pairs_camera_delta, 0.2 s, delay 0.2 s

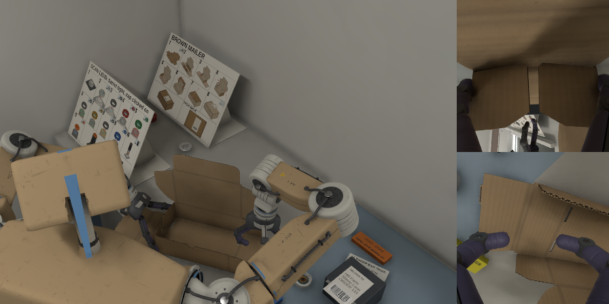R 83 265 1387, -8 73 68, -99 -10 -1, 51, tips 0 -34 130, 0 33 131. L -189 239 1513, 68 68 27, 32 -61 72, 126, tips 0 83 141, 0 -79 144. Base. Camera 1983, 0 -76 -65

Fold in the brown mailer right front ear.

R: position x=+39 y=+61 z=-23 rotation rx=-2.9 ry=+12.5 rz=+8.3 grip=-2 thumb thumb_x=+0 thumb_y=+1 thumb_z=+0 index index_x=+0 index_y=-1 index_z=+0 | L: position x=+0 y=+1 z=+0 rotation rx=-0.3 ry=-0.1 rz=+0.1 thumb thumb_x=+0 thumb_y=-17 thumb_z=+7 index index_x=+0 index_y=+27 index_z=+8
